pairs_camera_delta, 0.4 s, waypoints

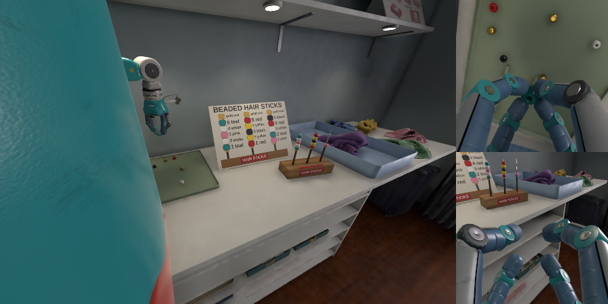R 223 223 135, 44 -42 80, 64 76 5, 30, tips 0 -22 123, 22 0 123, 0 21 123, -22 0 123. L -263 -80 593, -6 83 56, 100 7 0, 12, tips 0 11 123, 14 0 124, 0 -14 124, -12 0 123. Base. Head 58 28. Camera 407, 0 -88 -47

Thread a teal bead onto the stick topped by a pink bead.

R: position x=+0 y=+0 z=+0 grip=-1 thumb thumb_x=+0 thumb_y=+0 thumb_z=+0 index index_x=+0 index_y=+0 index_z=+0 middle middle_x=+0 middle_y=+0 middle_z=+0 ring ring_x=+0 ring_y=+0 ring_z=+0 | L: position x=+88 y=-16 z=-40 rotation rx=-0.7 ry=-8.5 rz=-5.8 grip=-12 thumb thumb_x=+0 thumb_y=-5 thumb_z=-3 index index_x=-7 index_y=+0 index_z=-4 middle middle_x=+0 middle_y=+8 middle_z=-4 ring ring_x=+5 ring_y=+0 ring_z=-3 | base forward=+0 left=+0 turn_left=+0.0
